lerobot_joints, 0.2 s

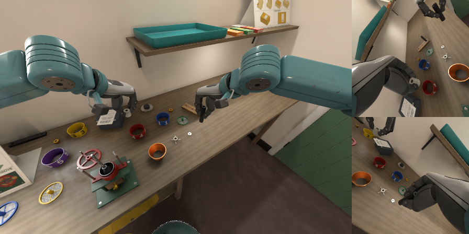R joints 101 44 -80 121 69 -74 50, 481 -99 229, 0 0 -100, 87 50 0, 7, tips 15 34 125, 24 56 126, 6 55 125. L joints 101 52 -75 129 68 -84 42, 472 173 249, 10 18 -98, -87 50 0, 14, tips 15 -32 124, 24 -61 126, 6 -62 125. Torso joints 266. Base. Head 0 45. Camera 166 0 523, 71 0 -71, 0 -100 0
{"right_j1.pos": 101.1, "right_j2.pos": 43.6, "right_j3.pos": -79.9, "right_j4.pos": 121.4, "right_j5.pos": 69.2, "right_j6.pos": -74.1, "right_j7.pos": 50.3, "right_grip.pos": 7, "right_thumb_x.pos": 15.3, "right_thumb_y.pos": 33.6, "right_thumb_z.pos": 124.6, "right_index_x.pos": 24.3, "right_index_y.pos": 55.6, "right_index_z.pos": 126.1, "right_middle_x.pos": 5.9, "right_middle_y.pos": 55.3, "right_middle_z.pos": 125.4, "left_j1.pos": 101.0, "left_j2.pos": 52.3, "left_j3.pos": -74.7, "left_j4.pos": 128.5, "left_j5.pos": 67.6, "left_j6.pos": -83.6, "left_j7.pos": 42.0, "left_grip.pos": 15, "left_thumb_x.pos": 14.9, "left_thumb_y.pos": -32.3, "left_thumb_z.pos": 124.2, "left_index_x.pos": 23.7, "left_index_y.pos": -61.2, "left_index_z.pos": 125.5, "left_middle_x.pos": 5.8, "left_middle_y.pos": -61.7, "left_middle_z.pos": 124.9, "t1.pos": 266.3, "forward.pos": 0.0, "left.pos": 0.0, "turn_left.pos": 0.0, "pan.pos": 0.0, "tilt.pos": 45.0}

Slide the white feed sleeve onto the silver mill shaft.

{"right_j1.pos": 101.1, "right_j2.pos": 43.6, "right_j3.pos": -79.9, "right_j4.pos": 121.6, "right_j5.pos": 69.1, "right_j6.pos": -74.2, "right_j7.pos": 50.4, "right_grip.pos": 0, "right_thumb_x.pos": 16.1, "right_thumb_y.pos": 42.0, "right_thumb_z.pos": 122.4, "right_index_x.pos": 22.3, "right_index_y.pos": 48.6, "right_index_z.pos": 124.0, "right_middle_x.pos": 5.8, "right_middle_y.pos": 52.2, "right_middle_z.pos": 124.2, "left_j1.pos": 101.0, "left_j2.pos": 52.5, "left_j3.pos": -74.6, "left_j4.pos": 128.8, "left_j5.pos": 67.6, "left_j6.pos": -83.6, "left_j7.pos": 42.1, "left_grip.pos": 0, "left_thumb_x.pos": 16.3, "left_thumb_y.pos": -40.4, "left_thumb_z.pos": 122.0, "left_index_x.pos": 22.9, "left_index_y.pos": -57.0, "left_index_z.pos": 124.3, "left_middle_x.pos": 6.1, "left_middle_y.pos": -57.9, "left_middle_z.pos": 123.6, "t1.pos": 266.3, "forward.pos": -2.1, "left.pos": -3.1, "turn_left.pos": 1.6, "pan.pos": 0.1, "tilt.pos": 45.0}
